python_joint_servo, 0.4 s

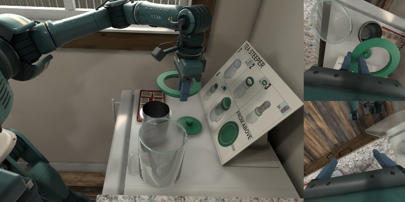R joints 114 51 -92 118 -68 98 -112, 371 -190 250, 0 0 -100, 0 100 0, 110. L joints 107 46 -95 81 -79 99 -122, 522 281 232, 0 -1 -100, -39 92 -1, 20. Torso joints 400. Base. Camera 570 -236 592, -21 77 -61, 96 29 4
right.servo_j([1.997, 0.892, -1.609, 2.057, -1.195, 1.704, -1.957])
right.gripper.move(0.110)
left.servo_j([1.862, 0.807, -1.651, 1.418, -1.379, 1.725, -2.122])
left.gripper.move(0.020)
torso.move(0.400)
base.move(0.000, 0.000, 0.000)

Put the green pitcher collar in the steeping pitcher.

right.servo_j([1.996, 0.893, -1.610, 2.058, -1.197, 1.702, -1.957])
left.servo_j([1.886, 0.612, -1.634, 1.416, -1.320, 1.719, -1.926])
left.gripper.move(0.000)
